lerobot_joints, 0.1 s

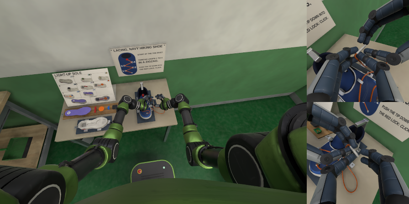R joints 4 5 76 53 -79 3, 604 -102 156, 73 44 -52, 65 -69 33, 13, tips 0 -16 145, 12 14 146, -12 13 146. L joints -13 17 57 59 -74 -5, 610 -67 153, 59 -66 -46, -81 -50 -31, 0, tips 0 5 144, 12 -7 147, -12 -2 145. Torso joints 834. Base. Head -8 60. Camera 100 -10 1003, 49 -7 -87, -14 -99 0
{"right_j1.pos": 3.9, "right_j2.pos": 5.4, "right_j3.pos": 76.0, "right_j4.pos": 53.1, "right_j5.pos": -79.5, "right_j6.pos": 2.9, "right_grip.pos": 10, "right_thumb_x.pos": 0.0, "right_thumb_y.pos": -15.9, "right_thumb_z.pos": 144.9, "right_index_x.pos": 11.5, "right_index_y.pos": 14.3, "right_index_z.pos": 146.1, "right_middle_x.pos": -11.5, "right_middle_y.pos": 13.3, "right_middle_z.pos": 146.1, "left_j1.pos": -12.9, "left_j2.pos": 16.9, "left_j3.pos": 57.4, "left_j4.pos": 58.7, "left_j5.pos": -74.5, "left_j6.pos": -4.8, "left_grip.pos": 0, "left_thumb_x.pos": 0.0, "left_thumb_y.pos": 4.8, "left_thumb_z.pos": 143.8, "left_index_x.pos": 11.5, "left_index_y.pos": -7.5, "left_index_z.pos": 146.6, "left_middle_x.pos": -11.5, "left_middle_y.pos": -1.7, "left_middle_z.pos": 144.9, "t1.pos": 834.2, "forward.pos": 0.0, "left.pos": 0.0, "turn_left.pos": 0.0, "pan.pos": -7.9, "tilt.pos": 60.0}

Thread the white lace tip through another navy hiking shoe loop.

{"right_j1.pos": 4.8, "right_j2.pos": 5.1, "right_j3.pos": 76.5, "right_j4.pos": 53.0, "right_j5.pos": -80.3, "right_j6.pos": 2.7, "right_grip.pos": 11, "right_thumb_x.pos": 0.0, "right_thumb_y.pos": -16.1, "right_thumb_z.pos": 145.4, "right_index_x.pos": 11.5, "right_index_y.pos": 14.1, "right_index_z.pos": 146.0, "right_middle_x.pos": -11.5, "right_middle_y.pos": 13.6, "right_middle_z.pos": 145.9, "left_j1.pos": -12.5, "left_j2.pos": 16.7, "left_j3.pos": 57.6, "left_j4.pos": 58.6, "left_j5.pos": -74.9, "left_j6.pos": -4.9, "left_grip.pos": 0, "left_thumb_x.pos": 0.0, "left_thumb_y.pos": -4.8, "left_thumb_z.pos": 139.3, "left_index_x.pos": 11.5, "left_index_y.pos": 3.5, "left_index_z.pos": 141.7, "left_middle_x.pos": -11.5, "left_middle_y.pos": 3.7, "left_middle_z.pos": 142.3, "t1.pos": 834.2, "forward.pos": 0.0, "left.pos": 0.0, "turn_left.pos": 0.0, "pan.pos": -7.8, "tilt.pos": 60.0}
